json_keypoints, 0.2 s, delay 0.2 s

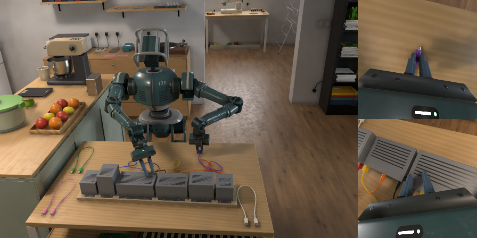R 704 65 106, 52 36 -77, 54 -84 -2, 25. L 359 292 16, -25 2 -97, 7 100 0, 11. Base. Camera 1986 354 1020, -89 -10 -44, -9 100 -4
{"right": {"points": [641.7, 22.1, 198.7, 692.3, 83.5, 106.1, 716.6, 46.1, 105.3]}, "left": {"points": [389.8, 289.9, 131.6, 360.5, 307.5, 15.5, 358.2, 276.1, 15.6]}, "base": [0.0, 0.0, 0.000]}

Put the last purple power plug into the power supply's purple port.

{"right": {"points": [644.8, 22.2, 180.8, 692.4, 83.7, 86.7, 717.0, 46.0, 85.2]}, "left": {"points": [394.5, 289.9, 143.4, 364.3, 301.8, 27.4, 362.8, 281.7, 27.5]}, "base": [0.0, 0.2, 0.000]}
